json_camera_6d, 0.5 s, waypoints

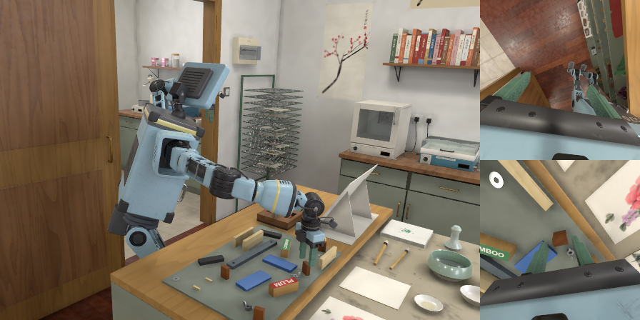R 239 353 1333, -5 97 26, 40 25 -88, 46. L -181 -238 2170, -4 97 26, 29 26 -92, 110. Base. Camera 742, 4 -96 -26
{"right": {"position": [0.239, 0.353, 1.333], "rotation": [0.914, -0.062, 0.400, 0.402, 0.254, -0.880], "gripper": 0.046}, "left": {"position": [-0.181, -0.238, 2.170], "rotation": [0.956, -0.037, 0.291, 0.291, 0.259, -0.921], "gripper": 0.110}, "base": [0.000, 0.000, 0.000]}

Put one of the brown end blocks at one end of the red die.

{"right": {"position": [0.238, 0.373, 1.338], "rotation": [0.915, -0.062, 0.398, 0.400, 0.254, -0.881], "gripper": 0.046}, "left": {"position": [-0.181, -0.238, 2.170], "rotation": [0.956, -0.037, 0.292, 0.291, 0.260, -0.921], "gripper": 0.110}, "base": [0.000, 0.000, 0.000]}
